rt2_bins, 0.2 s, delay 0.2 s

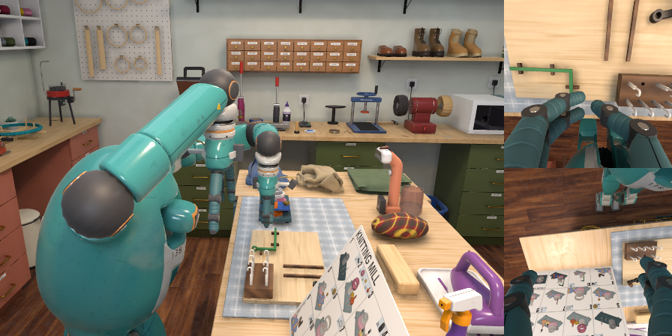R 307 -257 1218, 0 0 -100, 0 100 0, 126, tips 0 -75 146, 12 74 147, -12 74 147. L 381 99 1032, 0 4 -100, 1 -100 -4, 7, tips 0 12 145, 12 -12 146, -12 -11 146. Base. Camera 435 -989 1540, -9 95 -30, 100 9 1

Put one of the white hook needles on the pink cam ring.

0 128 128 128 128 128 128 0 128 128 128 128 128 128 128 128 128 130 88 125 126 127 128 241 128 128 128 128 128 128 128 128 128 128 128 128
